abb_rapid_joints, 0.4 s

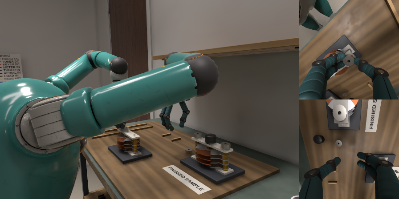R joints 125 56 -75 97 106 -95 -114, 502 -87 127, 0 1 -100, -100 -7 0, 40, tips 0 -29 145, 12 28 147, -12 27 146. L joints 142 64 -89 128 -63 79 138, 352 83 120, 0 -1 -100, 68 74 -1, 20, tips 0 20 146, 12 -17 147, -12 -17 146. Torso joints 381. Base. Camera 40 -736 346, 47 87 -15, 87 -48 -4
T_ROB_R: MoveAbsJ [125.1,55.7,-74.5,96.8,106.1,-95.3,-114.0], vmax, fine, tool0;
T_ROB_R: g_MoveTo 39.8;
T_ROB_R: Set_thumb [0.0,-29.3,145.5];
T_ROB_R: Set_index [11.5,27.7,146.5];
T_ROB_R: Set_middle [-11.5,27.4,146.4];
T_ROB_L: MoveAbsJ [142.5,64.0,-88.9,128.1,-62.5,78.7,137.6], vmax, fine, tool0;
T_ROB_L: g_MoveTo 19.8;
T_ROB_L: Set_thumb [0.0,19.6,145.7];
T_ROB_L: Set_index [11.5,-17.2,146.9];
T_ROB_L: Set_middle [-11.5,-17.4,146.4];
Set_torso [380.7];
Set_base [0.0,0.0,0.0];

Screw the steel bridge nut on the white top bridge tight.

T_ROB_R: g_MoveTo 40.2;
T_ROB_R: Set_thumb [0.0,-29.4,145.1];
T_ROB_R: Set_index [11.5,27.5,146.6];
T_ROB_R: Set_middle [-11.5,27.4,146.0];
T_ROB_L: MoveAbsJ [136.4,63.2,-81.6,127.8,-64.5,83.2,84.6], vmax, fine, tool0;
T_ROB_L: g_MoveTo 3.1;
T_ROB_L: Set_thumb [0.0,8.6,141.7];
T_ROB_L: Set_index [11.5,-10.2,143.9];
T_ROB_L: Set_middle [-11.5,-11.2,144.2];
